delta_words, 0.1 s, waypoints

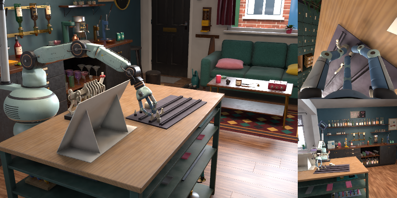R 20 615 1598, 45 84 -30, -69 54 47, 18, tips 0 -10 147, 18 11 147, -18 11 147. Base. Camera 683, 0 32 95, 100 0 0

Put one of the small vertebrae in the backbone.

R down 10 tipaway 0 open 1t500500500i500500500m501499500 B501500500
